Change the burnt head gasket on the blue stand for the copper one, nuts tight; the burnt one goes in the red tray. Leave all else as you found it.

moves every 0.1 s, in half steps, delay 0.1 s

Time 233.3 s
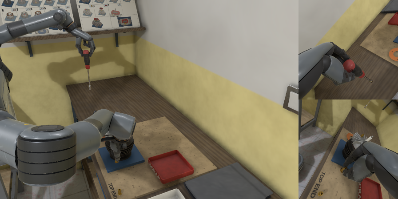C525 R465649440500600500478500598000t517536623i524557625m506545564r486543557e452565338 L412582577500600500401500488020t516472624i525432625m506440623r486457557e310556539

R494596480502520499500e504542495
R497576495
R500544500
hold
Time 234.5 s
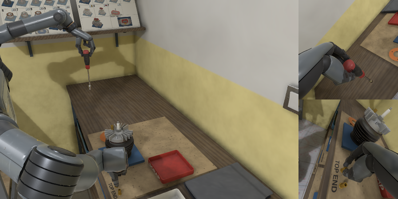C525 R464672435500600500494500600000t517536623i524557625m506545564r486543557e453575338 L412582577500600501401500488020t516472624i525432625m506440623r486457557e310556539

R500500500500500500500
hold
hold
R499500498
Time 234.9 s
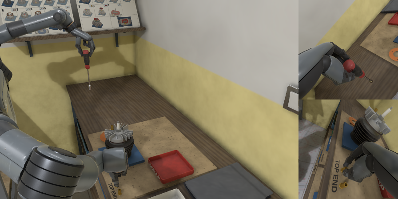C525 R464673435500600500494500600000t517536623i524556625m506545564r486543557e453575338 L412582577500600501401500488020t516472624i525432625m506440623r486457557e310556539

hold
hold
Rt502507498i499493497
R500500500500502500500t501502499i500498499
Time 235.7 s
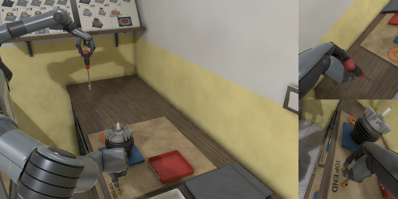C525 R464673435500600500495500600000t516535623i524558625m506545564r486543557e453575337 L412582577500600501401500488020t516472624i525432625m506440623r486457557e310556539

Rt500497500i500503500
Ri500503500m500499503r500499503
Rt500498500m500500506r500498506
Rt501498500m500500506r500498506
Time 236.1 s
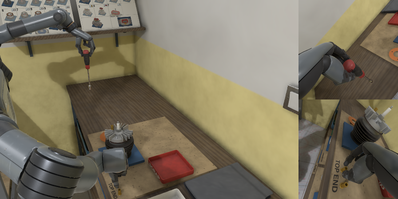C525 R464673435500600500495500600004t516532623i525561625m506545564r487542557e453575337 L412582577500600501401500488020t516472624i525432625m506440623r486457557e310556539

Ri500501500m500500506r500499506
Rm500499505r500500504
R500496500m500499504r500500503
R500484500
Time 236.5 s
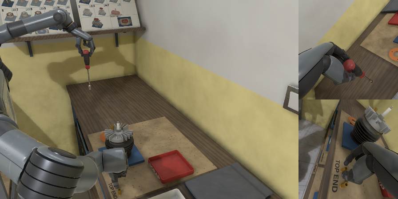C525 R464673435500600500495500600006t517530623i525563625m506544572r487540565e453575337 L412582577500600501401500488020t516472624i525432625m506440623r486457557e310556539

R500468500500496500500
R499446503497482499500
R499428507497468499500e499456507
R497416520500458500500e502470508
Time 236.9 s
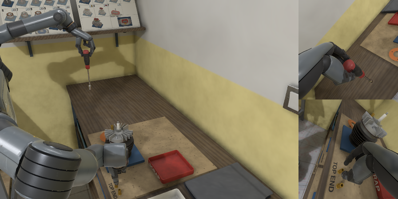C525 R464666435500600500490500599006t517530623i525563625m506543575r487540566e452570338 L412582577500600501401500488020t516472624i525432625m506440623r486457557e310556539

R490406537501450502500e514476527
R489400549498444501500
R489398556498442501500
R488400558501442502500
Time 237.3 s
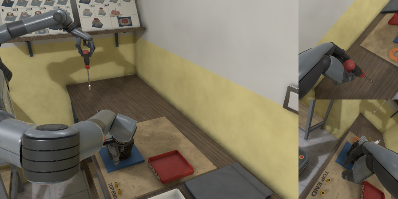C525 R463647442501600500456501590006t517530623i525563625m506543575r487540566e454564342 L412582577500600501401500488020t516472624i525432625m506440623r486457557e310556539

R487406561501442502500
R485426571500442500500
R485458587498444501500e540508619
R484482603498444501500e533516641
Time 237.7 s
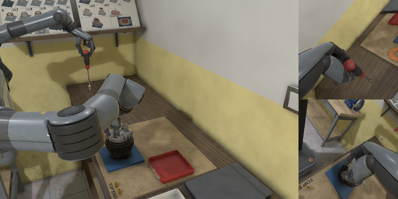C525 R460627455500600500422500563006t517530623i525563625m506543575r487540566e462563358 L412582577500600501401500488020t516472624i525432625m506440623r486457557e310556539

R482496611500444500500e518518651
R480504608502446499500e501520648
R479506597502450499500
R483518570500464500500
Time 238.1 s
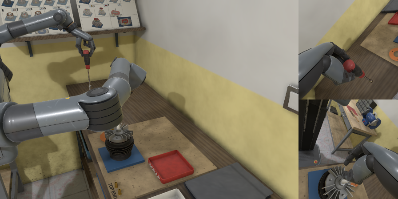C525 R457625478500600500403500525006t517530623i525563625m506543575r487540566e467567390 L412582577500600501401500488020t516472624i525432625m506440623r486457557e310556539

R491536534500484500500
R498538510
R502520499 Lt502486496m500501500
hold
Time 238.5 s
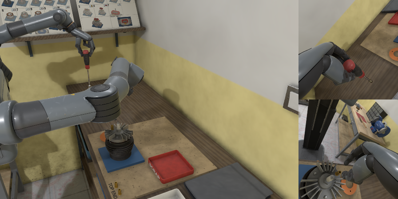C525 R454631488499600499400499509006t517530623i525563625m506543575r487540566e464572405 L412582577500600501401500488020t516472624i525432625m506440623r486457557e310556539

hold
hold
hold
R502516499502488499500
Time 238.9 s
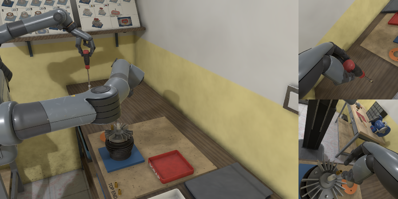C525 R454632488500600499400500509006t517530623i525563625m506543575r487540566e464573404 L412582577500600501401500489020t516472623i525432625m506439623r486457557e310556539

R504532498502478499500
R503536501500484500500e493514522
R501528502t500501500i500498500
R500516500t500504500i500496500
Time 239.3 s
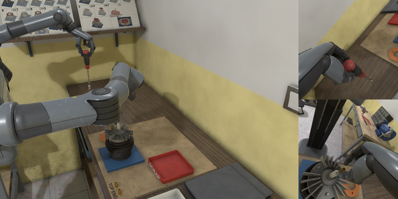C525 R455637488500600500400500499006t517530623i525563625m506543575r487540566e463575407 L412582577500600501401500489020t516472623i525432625m506439623r486457557e310556539

Ri500496500
Rt500503500i500495500
Rt500503500i500501500
Rt500503501i500501500
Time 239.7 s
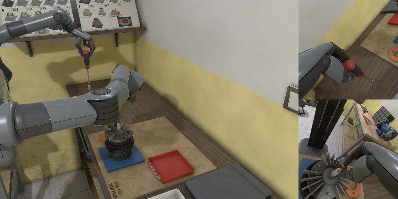C525 R455639488500600500400500499001t517534623i525559625m506543575r487540566e463576408 L412582577500600501401500488020t516472623i525432625m506439623r486457557e310556539

hold
Rt500504500
Rt500502499i500497499
Rt500506498i499493498m500500499r500500499
Rt501509497i499490497m500500497r500500497
hold
